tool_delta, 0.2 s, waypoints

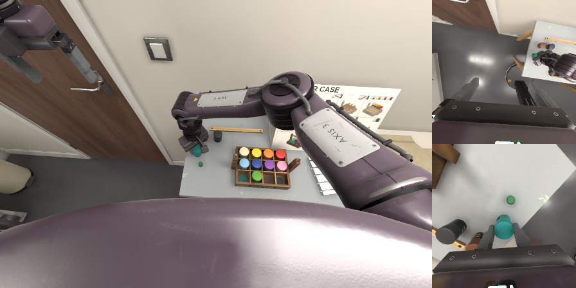R -86 681 333, 0 100 0, -79 0 -61, 40. L -331 257 300, 0 100 0, 100 0 0, 110. Base. Head 0 62. Camera 729, 0 88 47, 100 0 0

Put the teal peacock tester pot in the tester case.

R501500487500500500490 L500500500500500500500 B500500500 E500500
